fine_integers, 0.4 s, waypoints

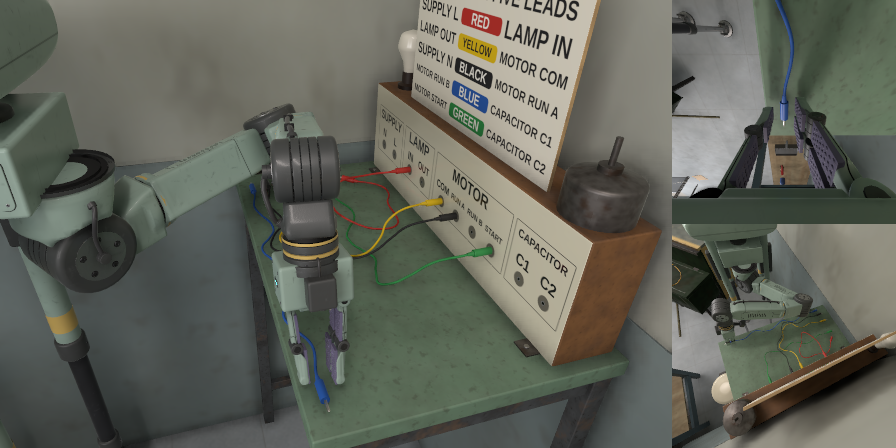R 525 -180 41, 3 -21 -98, 99 11 0, 27. Base. Camera 465 -607 504, 15 84 -52, 98 -17 1
52473,-18023,4057,19812,22195,-2082,2681,0,0,0

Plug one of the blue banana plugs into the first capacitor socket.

52446,-18047,2051,19742,22243,-2091,2618,-23,-34,-1
